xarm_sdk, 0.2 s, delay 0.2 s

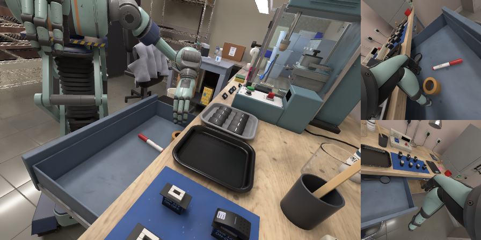R 451 47 345, 0 0 -100, 100 0 0, 96, tips 15 -12 123, 21 106 124, 4 106 125, -13 107 122. L 415 387 126, 9 12 -99, -85 53 -1, 87, tips 15 4 124, 21 -98 126, 4 -98 125, -12 -99 122. Camera 903 139 431, -76 40 -52, 36 92 18
right.set_servo_cartesian([451.1, 47.4, 345.3, 180.0, 0.1, 90.0])
right.set_gripper_position(850)
right.move_thumb(14.9, -12.0, 123.1)
right.move_index(21.1, 105.6, 124.2)
right.move_middle(3.9, 106.3, 125.3)
right.move_ring(-12.6, 106.7, 121.6)
left.set_servo_cartesian([415.0, 386.9, 126.1, -179.5, 8.4, -122.2])
left.set_gripper_position(771)
left.move_thumb(15.2, 4.4, 124.1)
left.move_index(21.0, -97.5, 125.7)
left.move_middle(4.1, -97.8, 125.2)
left.move_ring(-12.4, -98.9, 121.6)

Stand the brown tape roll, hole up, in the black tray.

right.set_servo_cartesian([451.1, 47.5, 345.2, 180.0, 0.0, 90.0])
left.set_servo_cartesian([437.0, 382.8, 79.4, -179.5, 10.2, -129.1])
left.set_gripper_position(774)
left.move_thumb(15.2, 5.0, 124.4)
left.move_index(21.0, -97.7, 125.6)
left.move_middle(4.1, -98.0, 125.2)
left.move_ring(-12.5, -98.1, 121.6)
